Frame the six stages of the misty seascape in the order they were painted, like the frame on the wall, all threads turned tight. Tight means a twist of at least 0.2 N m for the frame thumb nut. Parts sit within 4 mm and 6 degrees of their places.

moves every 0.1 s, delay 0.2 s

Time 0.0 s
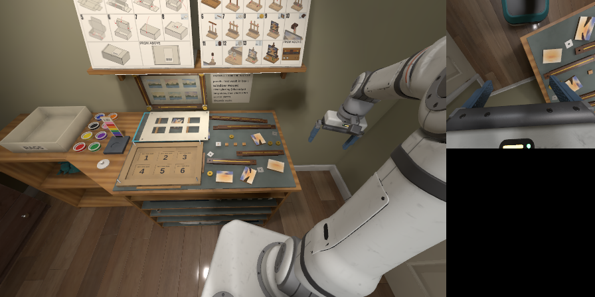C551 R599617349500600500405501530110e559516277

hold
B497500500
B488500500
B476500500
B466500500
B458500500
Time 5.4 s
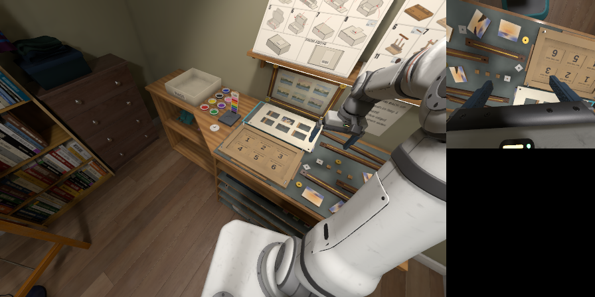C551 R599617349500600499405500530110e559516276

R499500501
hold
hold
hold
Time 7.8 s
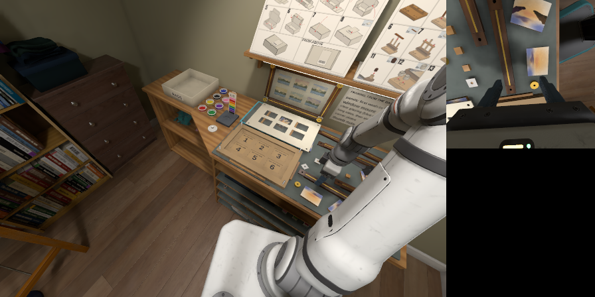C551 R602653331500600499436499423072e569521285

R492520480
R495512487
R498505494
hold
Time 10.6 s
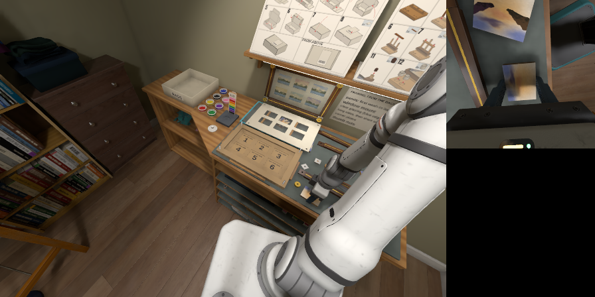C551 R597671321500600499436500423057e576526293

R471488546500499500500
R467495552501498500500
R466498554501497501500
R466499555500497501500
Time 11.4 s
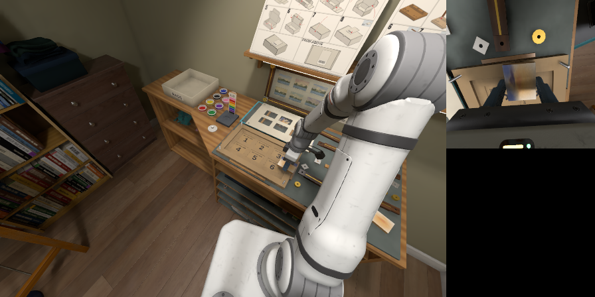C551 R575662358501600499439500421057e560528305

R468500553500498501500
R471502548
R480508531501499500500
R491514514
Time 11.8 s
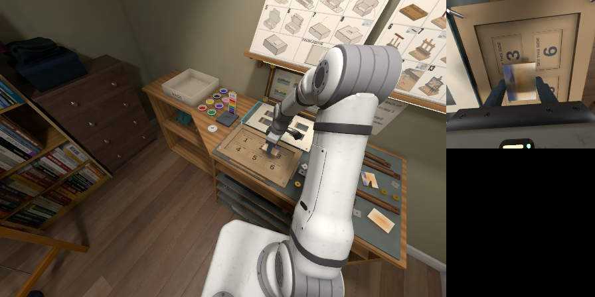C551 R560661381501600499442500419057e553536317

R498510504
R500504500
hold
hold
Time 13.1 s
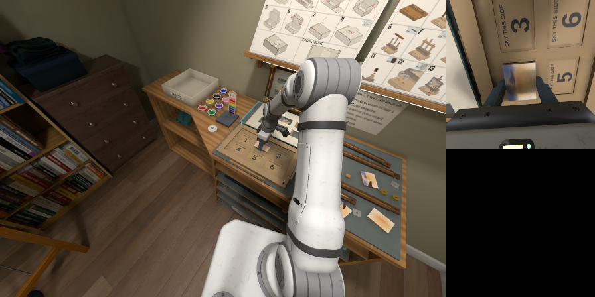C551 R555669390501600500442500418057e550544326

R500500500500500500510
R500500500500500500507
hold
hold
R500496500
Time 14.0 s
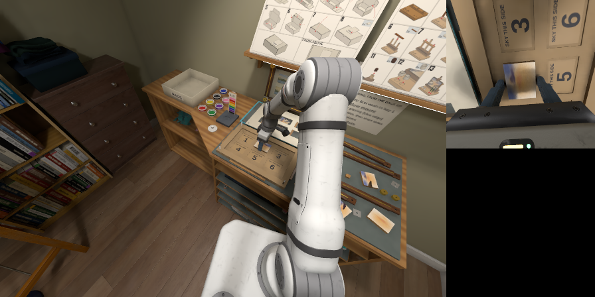C551 R554667390501600499442500418064e550543325

R548487480500510500500
R554498478500515500500
R556501477500518500500
R556500476500520500500
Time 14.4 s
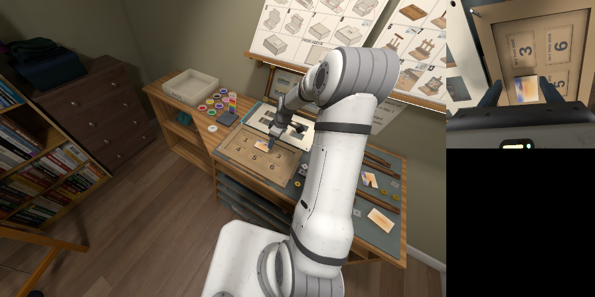C551 R569657384501600500436500423072e557536317

R556500477500520500500
R556501477500520500500
R556501477500520499500
R556501476499521499500
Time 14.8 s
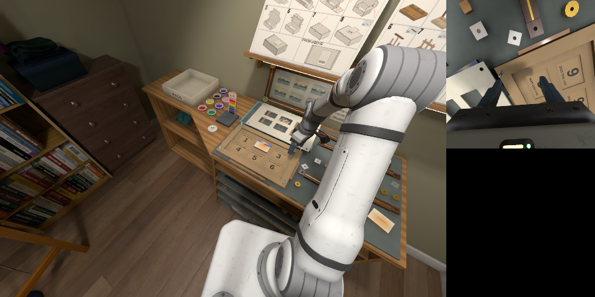C551 R593658373500600500417500444072e569535311

R556501476499521500500
R556501477500520500500
R556500477500520499500
R555501477500520499500
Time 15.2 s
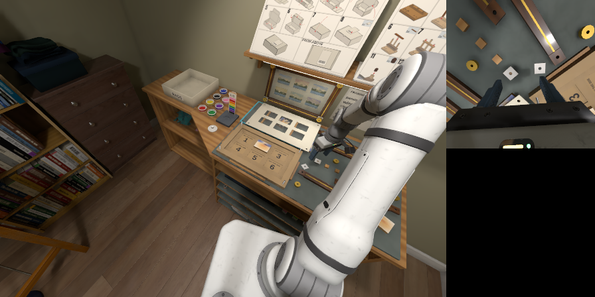C551 R618658363500600499404500473072e581536307

R555501477500520499500
R556500477500520499500
R556500477500519500500
R555501478500516500500
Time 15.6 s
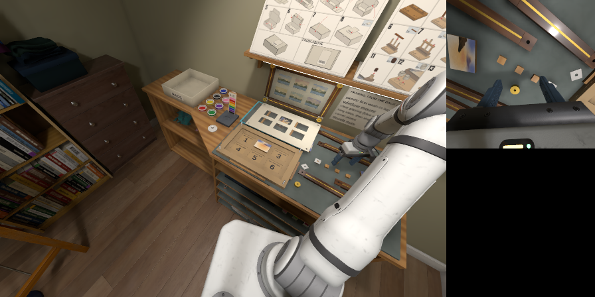C551 R642658352500600499400500503072e593539302

R552503478500512499500
R539507483500507499500
R520512491
R506512498
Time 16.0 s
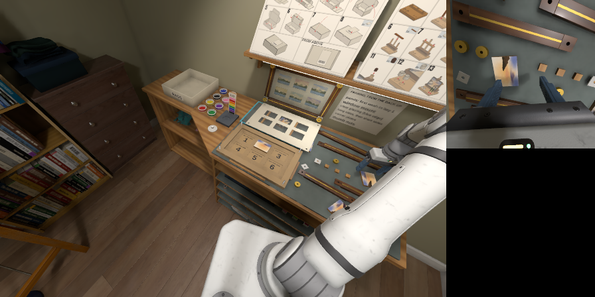C551 R666659342500600500404500528072e606546298

R501506500
hold
hold
hold
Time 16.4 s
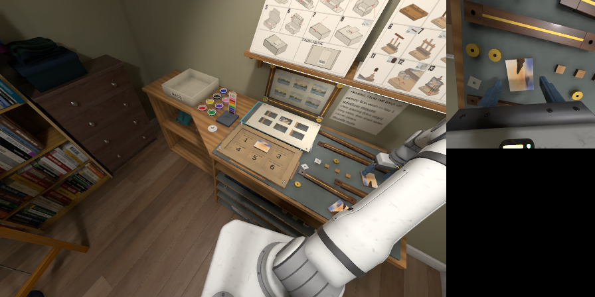C551 R672663340500600500405500530072e610550297

R500505500
R500510500
R500514499
R500515499
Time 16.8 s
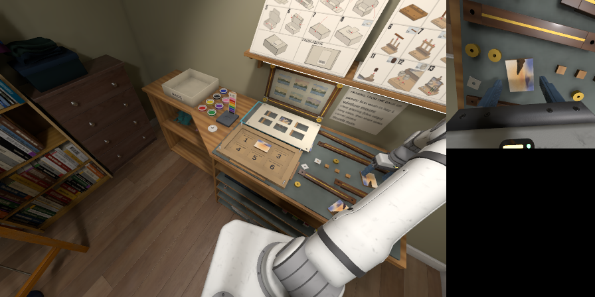C551 R672665340501600500404501530072e610550298

R500513500
R500510500
R500505500
R500501500
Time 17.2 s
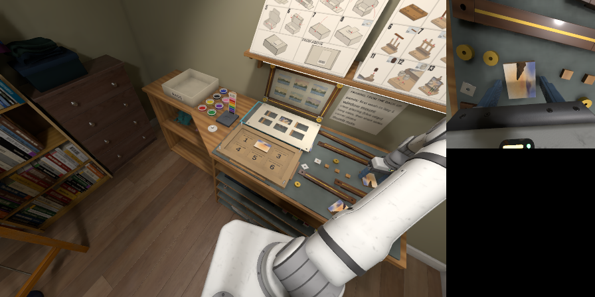C551 R672671340500600500404501530072e612553299

R500500500500500500477
hold
hold
hold
hold
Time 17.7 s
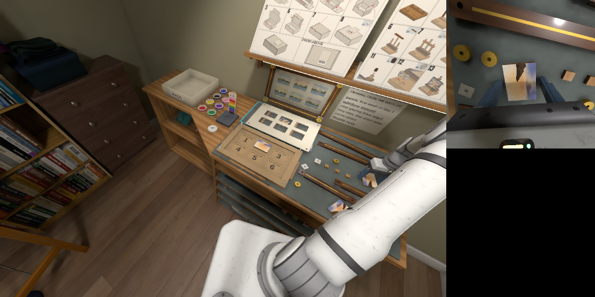C551 R672672340500600499404500530070e613554299

hold
hold
hold
R500491500
R497482501500501500500
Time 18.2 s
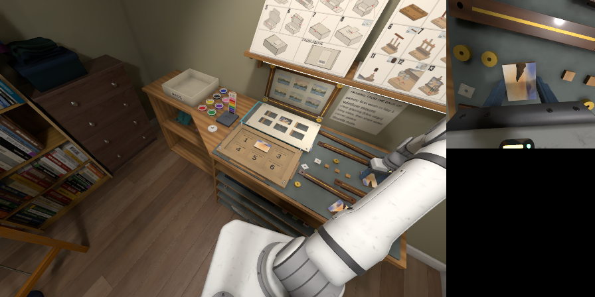C551 R672672340500600499404500530057e613554299

R482475506500504500500
R465474512500509500500
R452479517500519500500
R446486519500529501500
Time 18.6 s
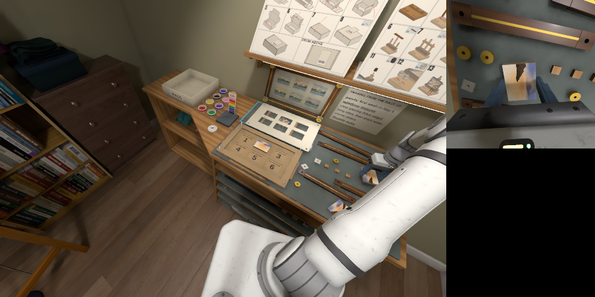C551 R666664342501600500406501534057e609549299

R443490520500534501500
R442490521500537500500
R442491520500538500500
R442494520500537501500
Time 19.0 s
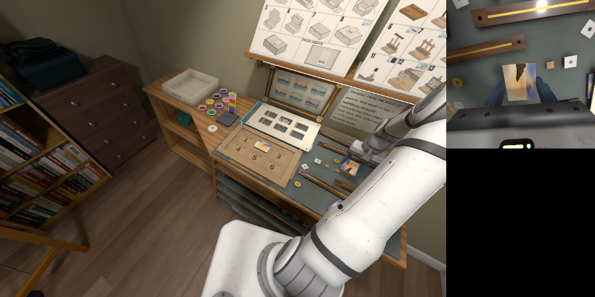C551 R643658351501600499429501571057e595539300

R442497521501537501500
R442500521501538501500
R442503520500538501500
R442506520500538501500
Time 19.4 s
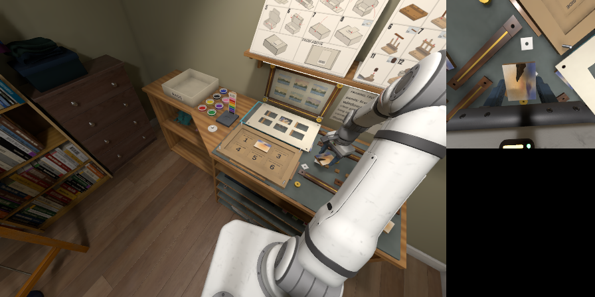C551 R617655360501600499479501598057e581533303

R442508521500538500500
R443508521500536500500
R445508519501529501500
R451510517501520501500
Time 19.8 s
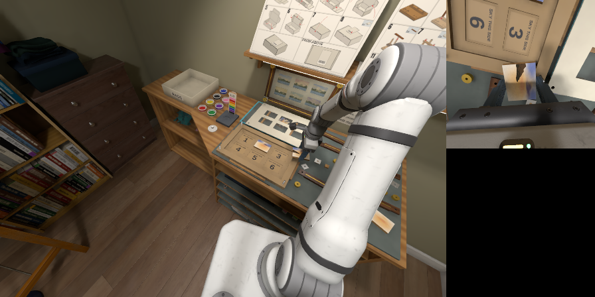C551 R592658369501600499535501594057e570533309

R469513511500511500500
R487515506
R498510501
R500503500
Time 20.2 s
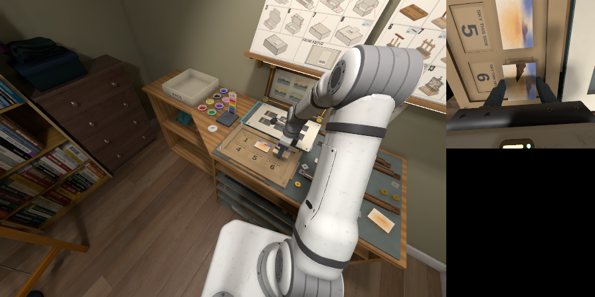C551 R575663375501600499558500582057e561535315

hold
R500500500
hold
R500502499
R500505500501500501500
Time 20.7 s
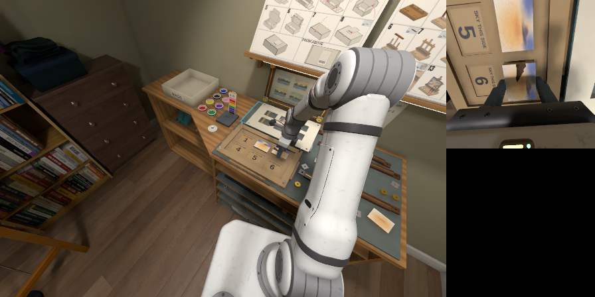C551 R574665375501600499558500582057e561537316

R501508500
R501508500
R500507500
R500505500
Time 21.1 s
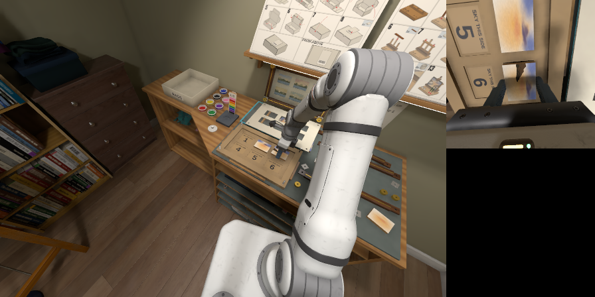C551 R574667375500600500558500582057e561537317

R500503500
hold
hold
R500501500500500500510
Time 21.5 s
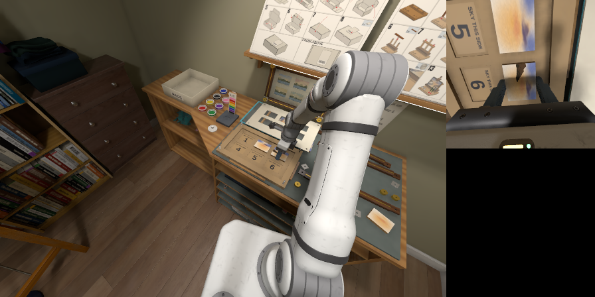C551 R574670376500600500558500582057e561539319

R500501500500500500507
hold
hold
R500494500
R500485499
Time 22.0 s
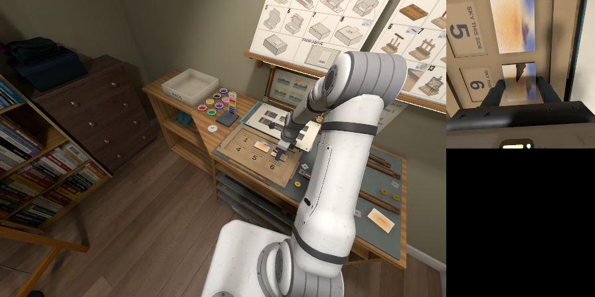C551 R574670376500600500558500582064e561539319

R507479489500497500508
R519479472500493500500
R530484458500486500500
R535492449500478500500
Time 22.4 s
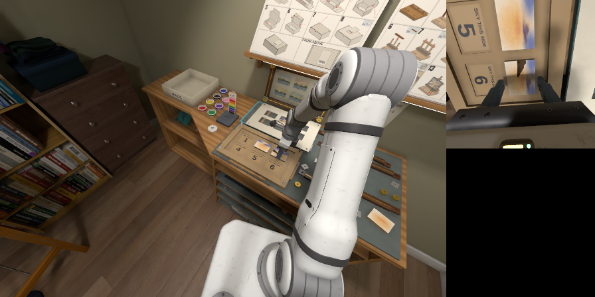C551 R576665374500600500556500583064e562535315

R536497446500473500500
R537499446500471500500
R537499445499470499500
R537499445499470499500
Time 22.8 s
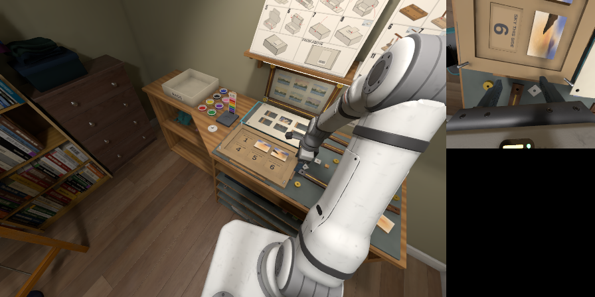C551 R590660353499600500529500596072e568528301

R537499445499471499500
R538499445499471499500
R537499447499473499500
R536499449500477500500
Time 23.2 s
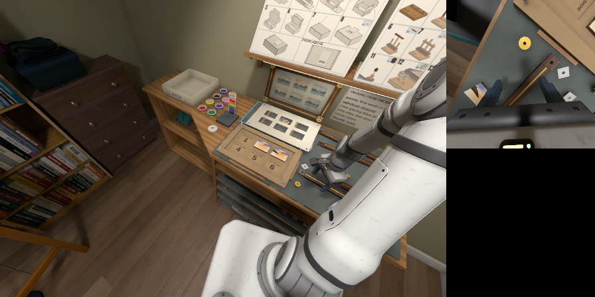C551 R606660329500600500485500599072e574524289

R528504459500484500500
R517512477499492499500
R507514492
R502508498
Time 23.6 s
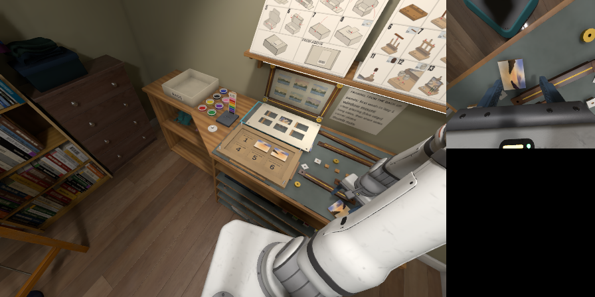C551 R620660308499600501453499588072e581522279

hold
hold
hold
R501505500
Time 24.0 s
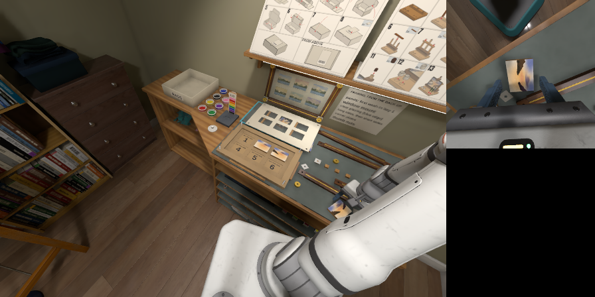C551 R622664305500600500451500587072e585524280

R500510500
R501513500
R500514500
R500513500
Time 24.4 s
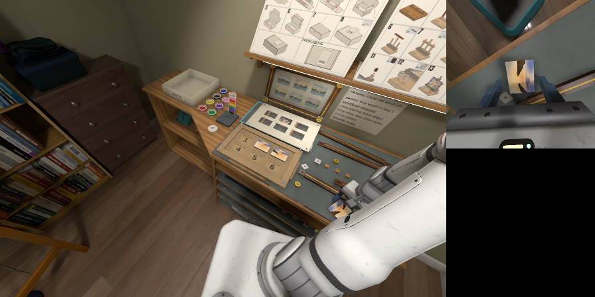C551 R622666305500600499451501587072e586525281

R500510500
R500505500
R500501500
hold
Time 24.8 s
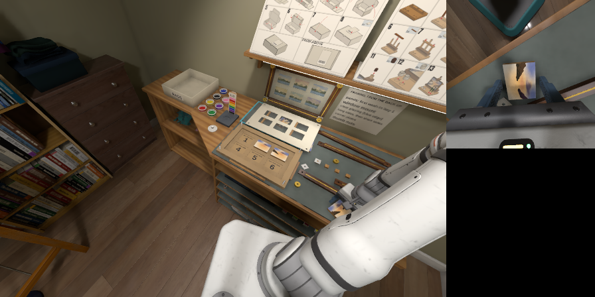C551 R622672305500600499451501587072e591528284

R500500500500500501477
hold
hold
hold
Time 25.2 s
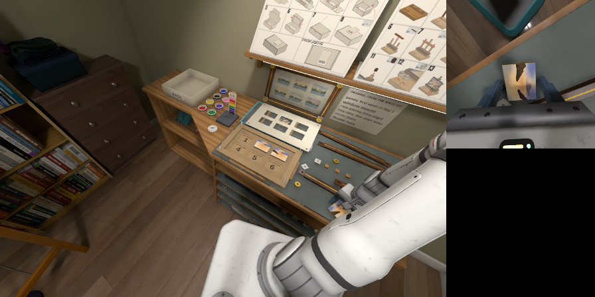C551 R622672305500600499451500587072e591529284

hold
hold
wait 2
R500491500
R498483502
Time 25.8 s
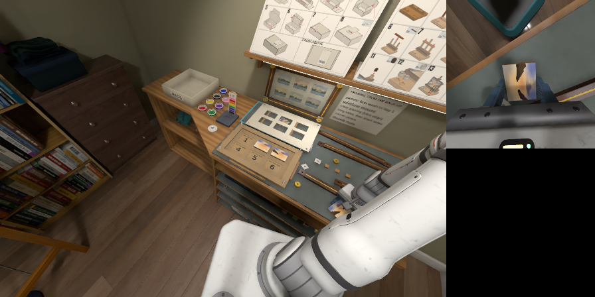C551 R622672305499600499451500587057e591529284

R486477511500502500500
R473475522500504500500
R461480532500508500500
R455488536500512500500
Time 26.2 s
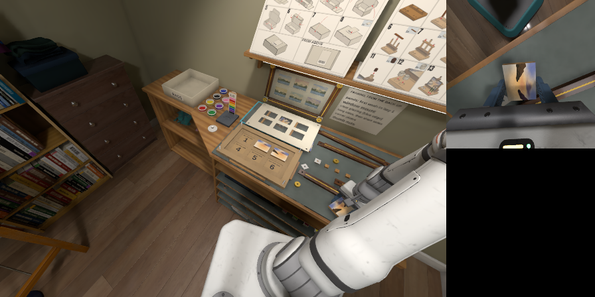C551 R619666308500600500452500588057e585525282

R454492538500515500500
R453492539501517501500
R452492539501518501500
R453492539501518500500
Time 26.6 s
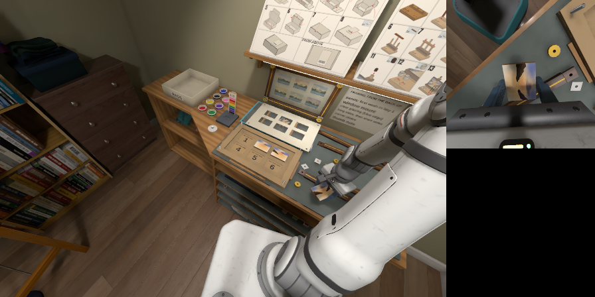C551 R601659322501600499467501595057e571521285

R453494539500518501500
R453495539501518501500
R453498539501518501500
R452501539500518501500
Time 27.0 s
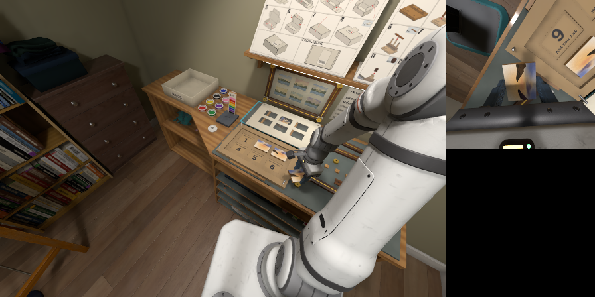C551 R581656339501600499494501600057e561521291

R453503539500518501500
R453505539501518500500
R453506539501518500500
R453507540500517501500
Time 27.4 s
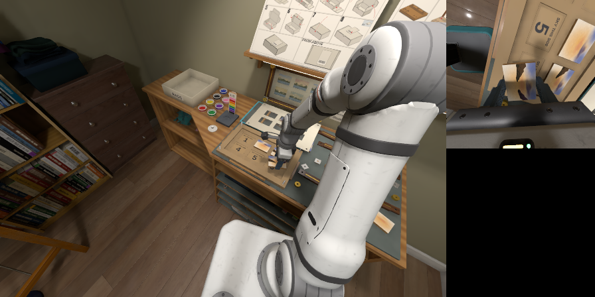C551 R560656356501600499521501598057e552524300

R453507540500517501500
R453507539501516501500
R455507537501513500500
R460509533500508500500
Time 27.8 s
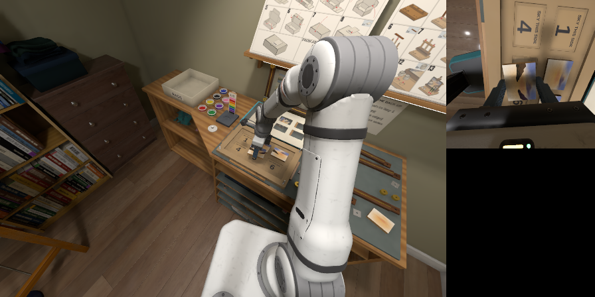C551 R540658373501600499546501589057e543531311

R475513521500504501500
R490515509
R498510502
hold
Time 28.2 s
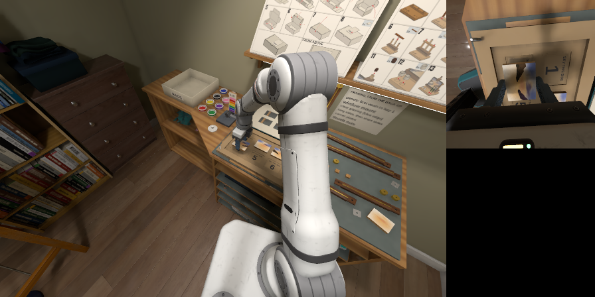C551 R524662387501600499557500582057e535540321

hold
hold
hold
hold
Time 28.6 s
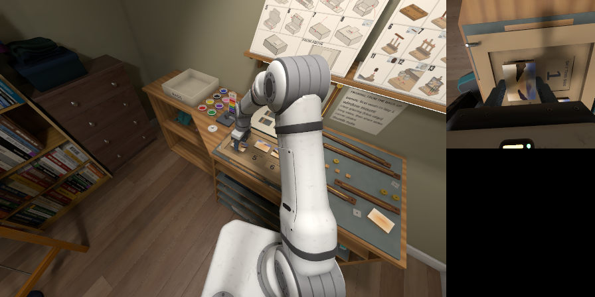C551 R523665387500600500558500582057e534542322

R500502500
R500505500
R500508500
R500508500
R500507500
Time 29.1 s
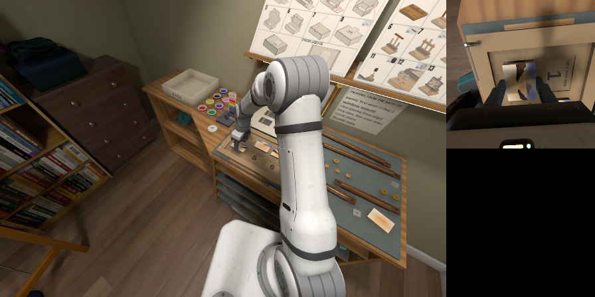C551 R523666388500600500557500582057e534542323

R500506500
hold
hold
R500500500500500500510
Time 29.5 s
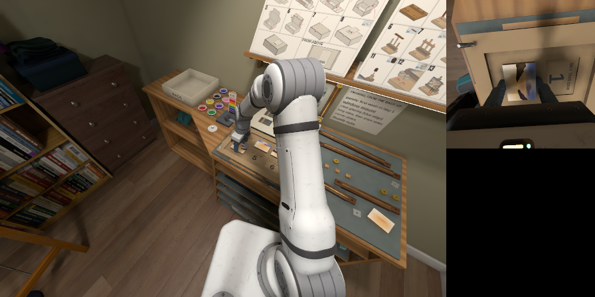C551 R523669388500600500557500582057e534544325

R500500500500500500507
hold
hold
R500498500
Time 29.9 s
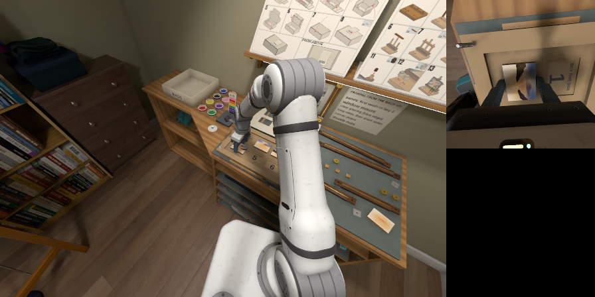C551 R523670388500600500557500582064e534544325

R500491500
R504483498500500500508
R518479488
R533480477
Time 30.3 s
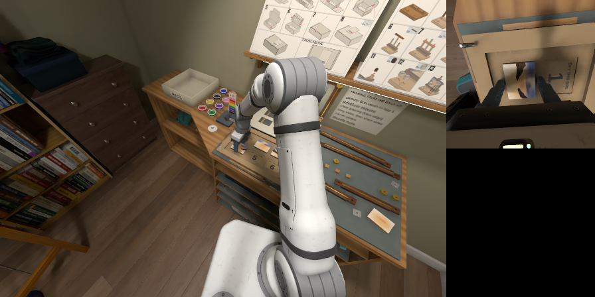C551 R523667388500600500557500582064e534543324

R544488469500502500500
R550496466500503500500
R552499465500504500500
R553499465500504500500
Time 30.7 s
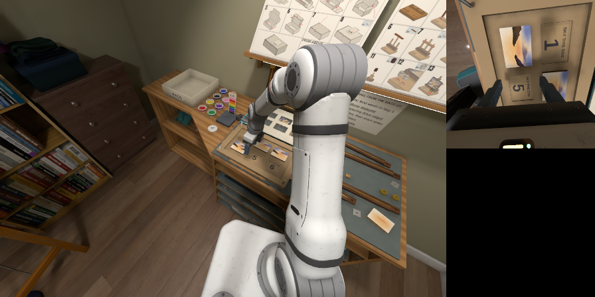C551 R538660377500600500559500581072e541535316

R552499464500504499500
R552500464500504499500
R552500464499505500500
R553499465499505500500
